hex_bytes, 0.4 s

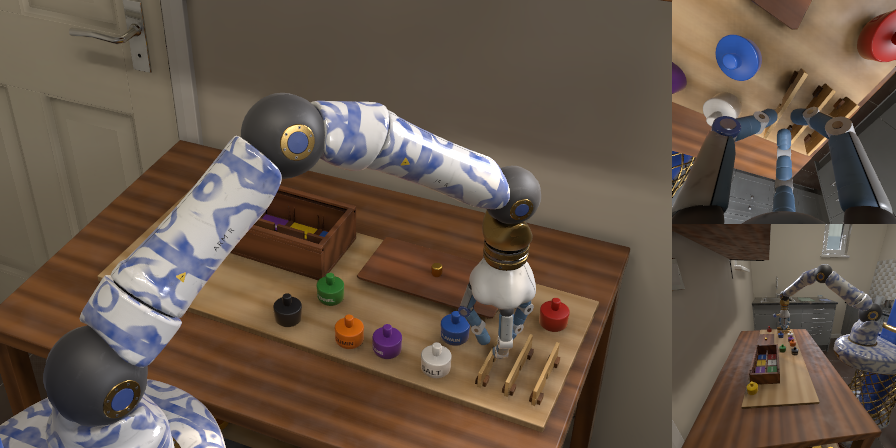R 208 984 1043, 0 100 -1, 89 0 -46, 19, tips 0 -18 147, 15 9 147, -15 9 147. Base. Camera 1050, -1 60 80, 100 2 0

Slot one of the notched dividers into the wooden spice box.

8207ED90E7EE80E7E2EF680084F8007C27D67FF8367E37FE800800800
